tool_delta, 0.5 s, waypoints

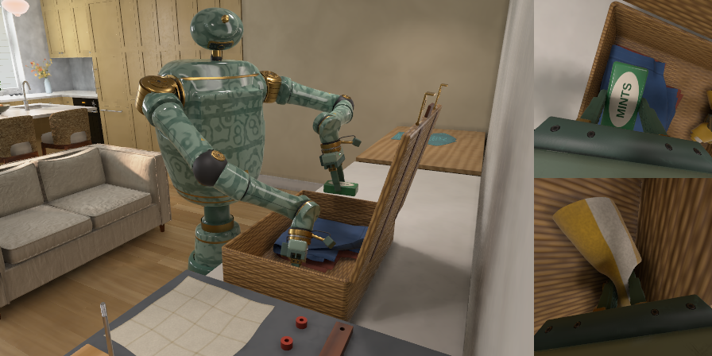R 60 586 883, -19 83 -53, -12 -55 -82, 18. L 245 419 1243, 23 97 -10, -40 0 -92, 54. Base. Camera 1405, 0 30 95, 100 1 0

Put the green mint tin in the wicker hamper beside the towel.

R501499499505488525497 L500500500500500500487
